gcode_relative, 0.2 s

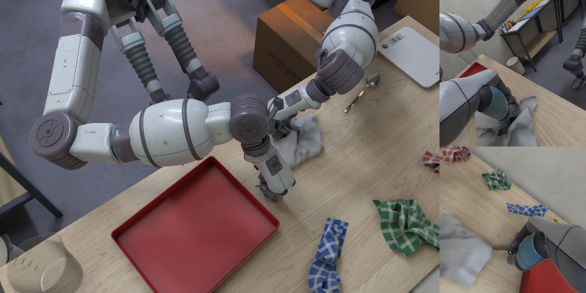R 805 -128 883, -18 0 -98, 98 4 -18, 0, tips 21 47 153, 29 65 155, 6 58 149. L 681 17 871, 1 0 -100, 34 94 0, 0, tips 19 -50 154, 30 -62 155, 5 -63 154. Base. Camera 1069 -467 1790, -41 29 -87, 58 82 0

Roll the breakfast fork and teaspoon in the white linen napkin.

G4 P0
